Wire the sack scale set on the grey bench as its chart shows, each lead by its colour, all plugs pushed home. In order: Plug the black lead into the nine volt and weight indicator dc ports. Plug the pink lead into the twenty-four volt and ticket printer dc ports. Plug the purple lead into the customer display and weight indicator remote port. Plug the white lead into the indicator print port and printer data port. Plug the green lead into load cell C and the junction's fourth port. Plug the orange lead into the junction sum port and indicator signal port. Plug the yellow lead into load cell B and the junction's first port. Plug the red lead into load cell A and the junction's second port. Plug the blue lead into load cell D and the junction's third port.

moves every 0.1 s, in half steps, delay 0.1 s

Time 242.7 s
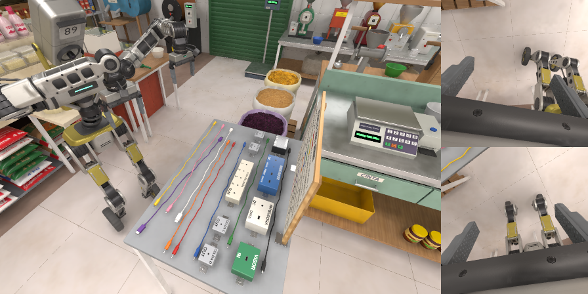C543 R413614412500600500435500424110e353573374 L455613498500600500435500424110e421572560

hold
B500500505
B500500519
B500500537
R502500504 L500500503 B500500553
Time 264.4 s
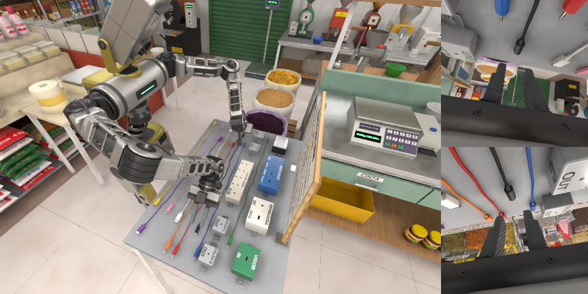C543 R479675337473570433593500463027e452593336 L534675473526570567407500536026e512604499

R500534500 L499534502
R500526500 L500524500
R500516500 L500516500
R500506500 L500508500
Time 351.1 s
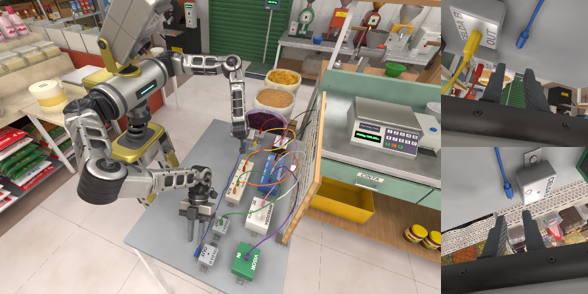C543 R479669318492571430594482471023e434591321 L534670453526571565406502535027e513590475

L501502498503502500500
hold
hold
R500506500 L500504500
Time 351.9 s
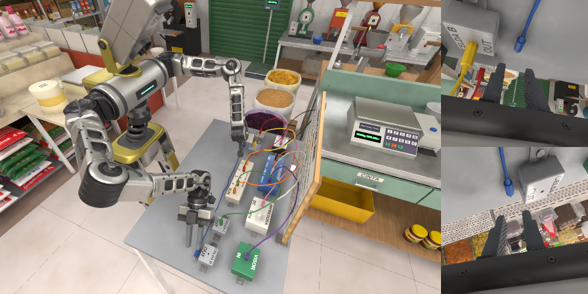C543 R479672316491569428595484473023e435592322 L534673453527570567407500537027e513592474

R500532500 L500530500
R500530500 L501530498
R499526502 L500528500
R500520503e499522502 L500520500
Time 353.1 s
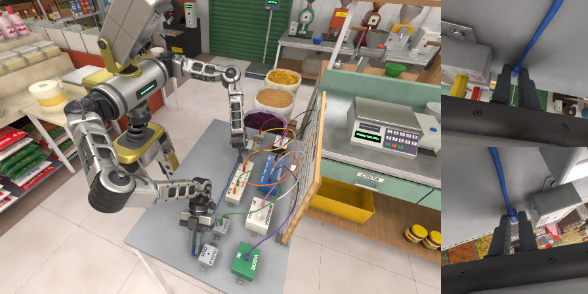C543 R478681317490570429594483471012e436600323 L534682453526570567407500536011e512598472

hold
hold
R496490502502506504500 L496490502500498500500
R492478504504514508500 L490478502500492500500
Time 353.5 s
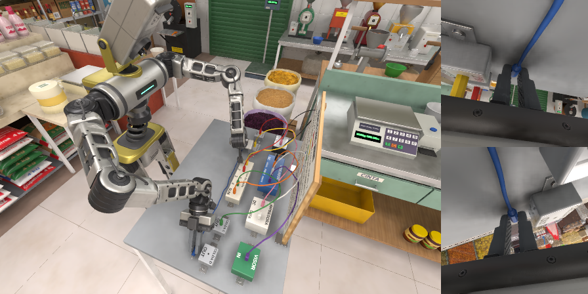C543 R478681317490570429594484470012e436600323 L534682453526570567407500536011e512598472

R485460508507524511500 L483462504500486500500
R478446510507536514500 L478446505498478499500
R473434511508544509500e503490500 L470434501495470496500e504460517
R470430514507548504500e489470491 L464430493494462492500
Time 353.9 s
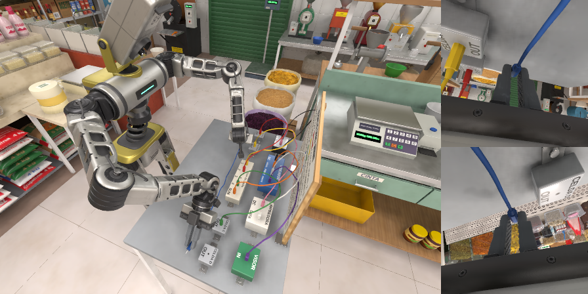C543 R475672319470571437587493451012e436597323 L530673454518571568403501524011e513594475

R466428513506550492500 L457428479491456489500
R464428514503552484500 L454428474486452486500
R464430514500552479500e466434484 L453428468484450484500e498456514
R466430513499552476500e460428485 L453430466483450483500e493440505
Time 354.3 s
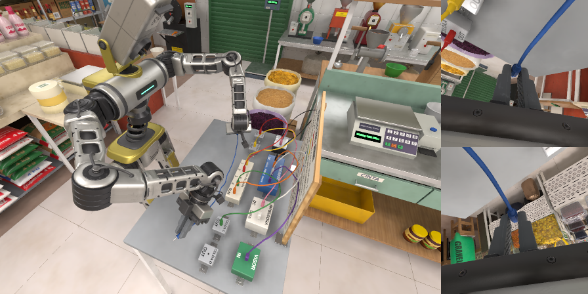C543 R466654322455577456558488419012e430587319 L520655449501577564402512486011e513583479

R470430514501552474500e447458479 L454432464483450483500e491440508
R473436511501548474500e440484478 L456434463481450482500e491450516
R482440506500542469500 L467440459476456479500
R495448503501536462500 L478448455472464474500
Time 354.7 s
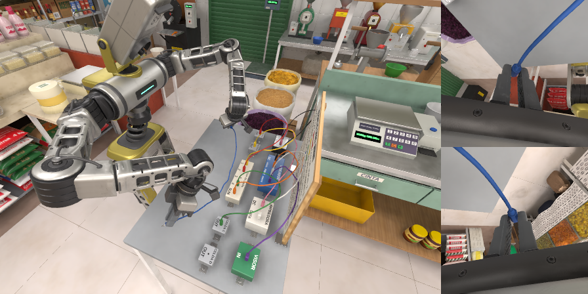C543 R461642324457585470527480406012e421581316 L511642442492585552414520454011e512574481

R506456500501530456500 L487454450469470469500
R515462494500524450500 L496460446464476465500
R521462494500520448500 L502462444463480463500
R521462494498520446500 L502462444461480462500
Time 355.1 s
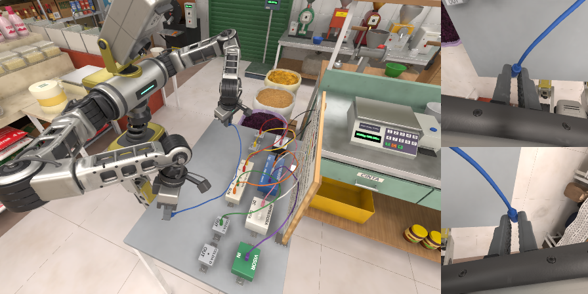C543 R463632324484596477499476403012e406579312 L509633431505596529431524432011e510566485

R522462492497520448500 L502460444463480461500
R523464491500518448500 L505462444464482462500
R530476489500518448500 L512474439463488463500
R540492484499518449500 L519492435460494466500
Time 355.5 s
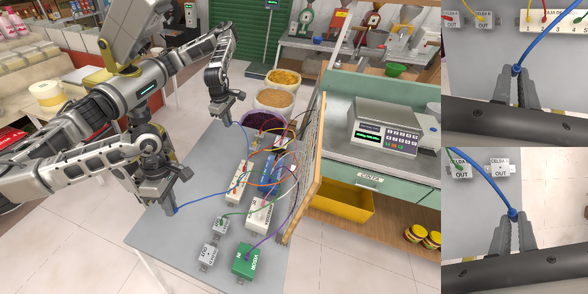C543 R469624322523594475473481406012e389582311 L510624417533594501449519416011e506558486

R554520480499518449500 L531520426461506469500
R565546476500516450500 L543546418461516472500
R570566476499514455500 L549566418462522473500
R568578476500512460500e513516498 L546576424467524477500
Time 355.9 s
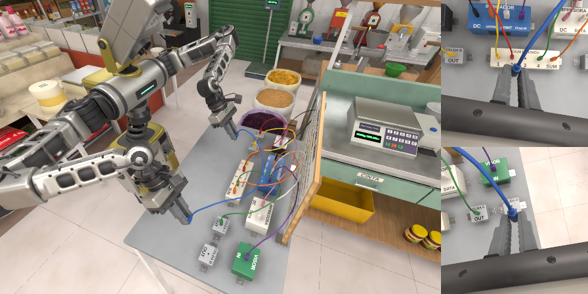C543 R480630318548582470458492410012e385586311 L517630402549583475446507416011e508562483

R551584483499508470500 L535582443476522482500
R532586490498504480500 L523584464483514489500
R514590496499502489500 L511586483490506494500e512564489
R504592498 L504586495497502497500e507558485
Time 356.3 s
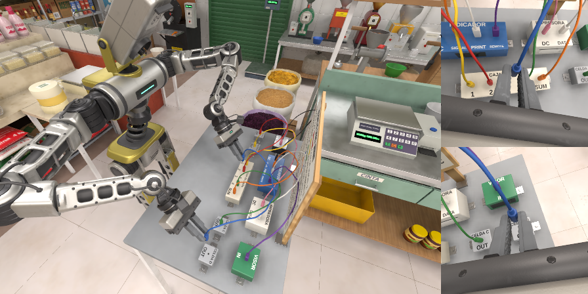C543 R490650314562571466452500412012e390592311 L523650391553572455436499423011e513580478

R500586500 L502580501e504552485
R499574502 L500570503e502546486
R499554502 L500552503
R498534499 L500532500
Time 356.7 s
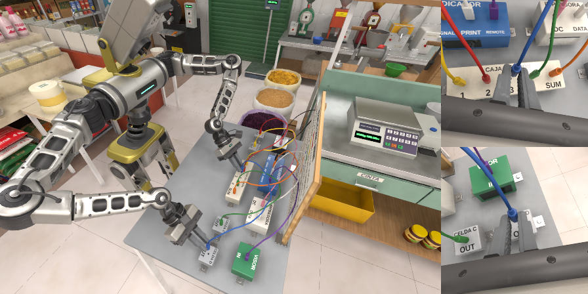C543 R490665314562571466452500412012e393595311 L523663391553571455436500423011e513588476

R500516500 L499516502
hold
hold
L500500500
hold
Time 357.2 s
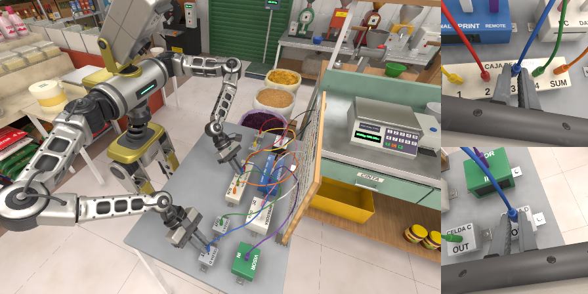C543 R490668314562571466452500412012e395597311 L523666391554571455436500423011e513591475

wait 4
R500502497 L500502500
R500506497 L500506500
R498510499 L500510500
R500512500 L501510498
R500512500 L501510498
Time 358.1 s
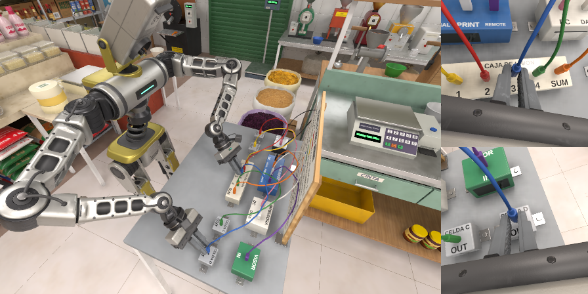C543 R490669314562571466452500412012e395597311 L523668391553571455436500423011e513592475

R498512499 L500512500
R498514499 L499514502
R500514500 L500514500
hold
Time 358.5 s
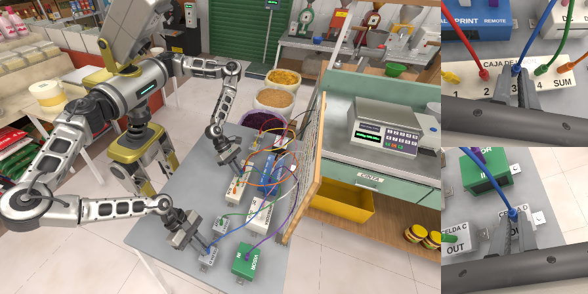C543 R490671314562570466452500412012e396598311 L523670391554571455436500424011e513594475

L500508500
R497508500
hold
L500504500
R497514500 L500510500
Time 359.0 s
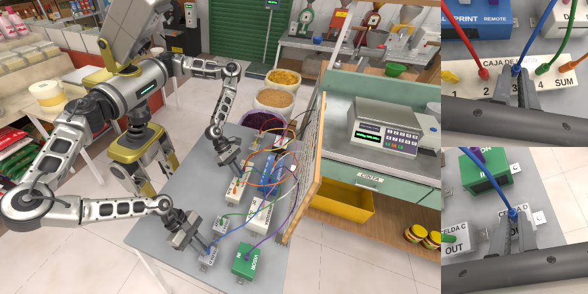C543 R490672314563570466452500412012e396599311 L523671391554571455436500423011e513595475

R497522500 L499518502
R497526500 L499524502
R497528500 L499528502
R497528500 L499528502e498506490
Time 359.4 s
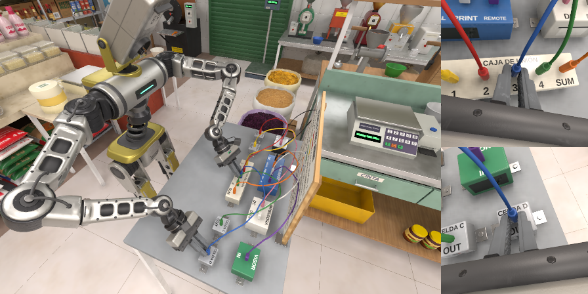C543 R490673314564569465452500412012e397600311 L523672391555570454436500423011e513597475

Le500498494
hold
hold
R496512499 L499512502
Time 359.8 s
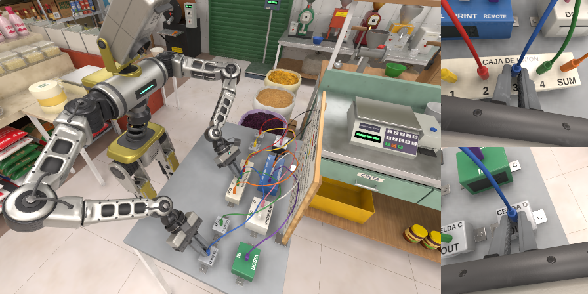C543 R490674314564569465452500412011e397601311 L523673391555570454436500423011e513596474

R496506499503502505515 L499506502503500505516
R496504499e506492500
R498502499502500504500 L500502500
hold
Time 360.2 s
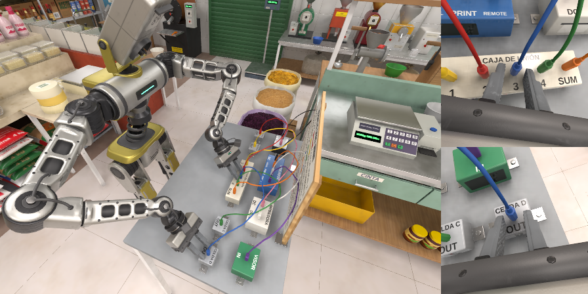C543 R489675314562570466451500413026e397599311 L523673391554571455436500424027e513596474

R499498502 L500498500
R495490503 L495490503
R489480507500500500503 L488480511
R478464513 L480462517500500500503
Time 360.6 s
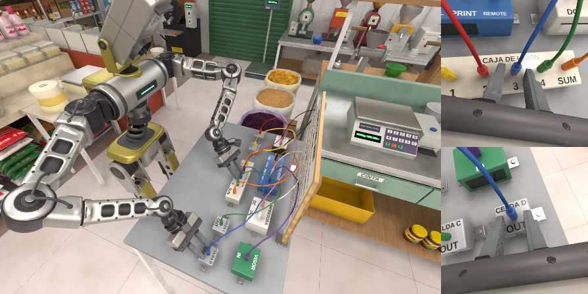C543 R489674314561571466452500412026e396599311 L523672391553572455436500424027e513595474

R468448520500498500518 L471448525500500500521
R462438526500494500500 L463438534500494500500e500458521
R466432531500486500519 L459434542500486500518e498456512
R472430536500474500500 L456432549500476500500e498458506
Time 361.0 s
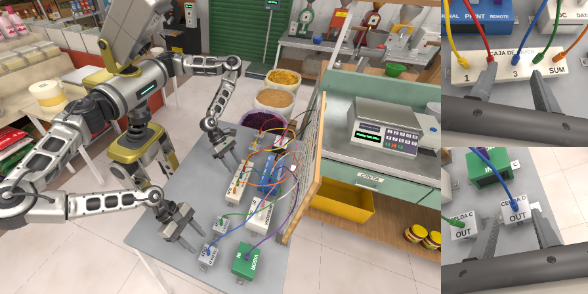C543 R482662319563571468455500411062e384595311 L516660398555571456438500422063e514586480

R476432540502466501503 L452434556502466501504
R481440541500464503500 L454438558502464501500
R486446538499466502500 L460446553501466498500
R490460528500472500500 L472462539501474498500
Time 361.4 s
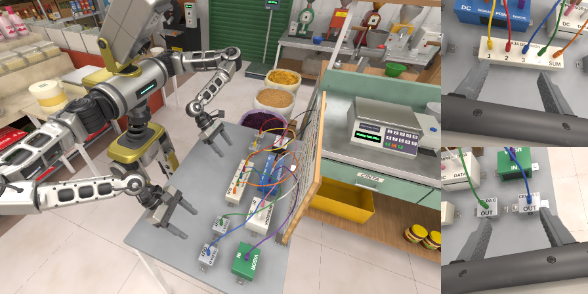C543 R477648328568572484477500403070e372592314 L506646410563572470457499410070e513580479

R493474518500482500500 L482476524502482501500
R496490507500492500500 L491488511502490501500
hold
R501502498
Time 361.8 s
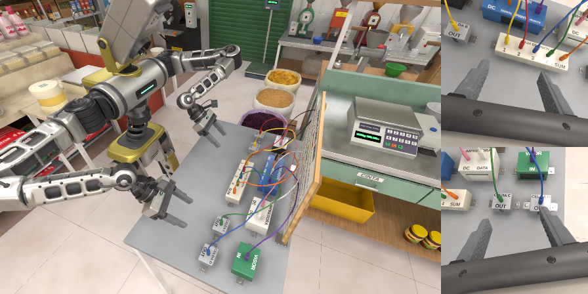C543 R476643331569572492489500401070e369592315 L503641415566572478468500405070e513579478

hold
R500500500
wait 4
L499500502
hold
